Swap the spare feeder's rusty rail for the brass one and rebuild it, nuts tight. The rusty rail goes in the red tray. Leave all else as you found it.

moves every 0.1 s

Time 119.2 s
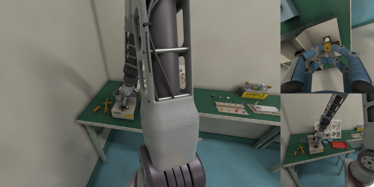C537 R473615384474596514455500411019t519483646i518518647m482506643r482493643e503480319 E450537

R501498502500520500500
R502497503500531500500m500501500r500499500
R503497502500533500500t500499500i500500499m500501500r500499500
R502499501500530500500t500497499i500502499m500503500r500497500
R502499501500527500500t500497500i500503500m500503500r500497500
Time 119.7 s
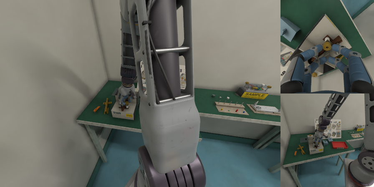C537 R474614385484596525417500444024t519480646i518520646m482509643r482491643e502479316 E450537

R502499502500527500500t500498500m500504501r500496501
R503500502500527500500i500501500m500508502r500493502
R503500501500527500500m500509503r500492503
R503500500500527500500m500508503r500492503
R503500500500527500500
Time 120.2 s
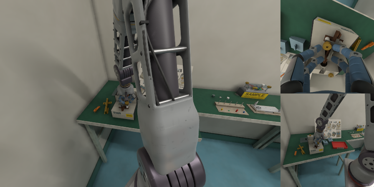C537 R476614386496596529401500488027t519479646i518522647m482519646r482481646e500479314 E450537

R503500501500527500500m500503501r500497501
R503500500500531499500
R503500500500538500500r500499500
R504500499500543500500
R505500498500550500500
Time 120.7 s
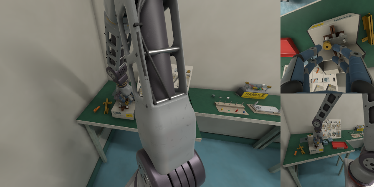C537 R478614386514596525413500549027t519479646i518522647m482521646r482479646e496480316 E450537

R504500496500556500500
R504500495500561500500
R503500494500562500500
R501500494500562500500
R500500494500562500500
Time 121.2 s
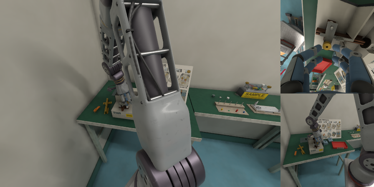C537 R480613382528596500501500600027t519479646i518522647m482521646r482479646e491484323 E450537

R499500494499562500500
R498500495499562500500
R497501495500562500500
R496500496500561500500
R495500497500561500500
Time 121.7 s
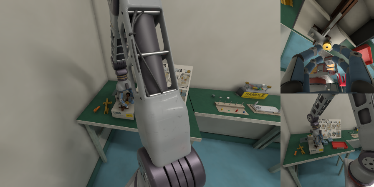C537 R478613379512596474590500544027t519479646i518522647m482521646r482479646e493488330 E450537

R494500498499562500500
R494500499499562500500
R494500501500562500500
R494500502500561500500
R494500503500561500500
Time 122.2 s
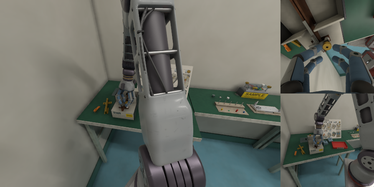C537 R474614379482596477580501441027t519479646i518522647m482521646r482479646e500486330 E450537

R496500505500562500500
R497500505500562500500
R498501505500555500500
R499504504500544500500
R500504503500528500500
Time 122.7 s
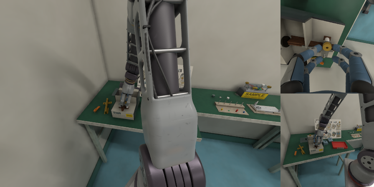C537 R472615382471596500500500400027t519479646i518522647m482521646r482479646e504482323 E450537

hold
hold
Ri500499500
R500500500501498500500t500504500i500496500m500496500r500504500
R500500500500496500500i500495500m500495500
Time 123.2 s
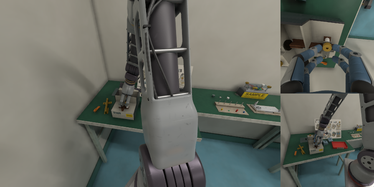C537 R472615382470596502496501400023t519481646i518520647m482520647r482481646e504482323 E450537

R500500499500493500500t500505500i500495500r500504500
R500501499500483500500t500501499i500497499m500498499r500502499
R500500497500471500500t500505498i500491496m500493497r500508497
R501501496500456500500t500509496i500485494m500487495r500513495
R502500495500445500500t500510496i500484494m500487495r500513495
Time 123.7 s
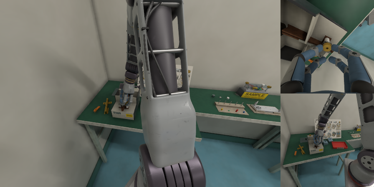C537 R473615380473596488544501410018t519483646i518518646m482508643r482492643e503484326 E450537

R504500496500439500500t500511496i500483494m500490496
R505500496500437500500m500495498
R506500497500437500500
R506500499500437500500
R506500500500437500500
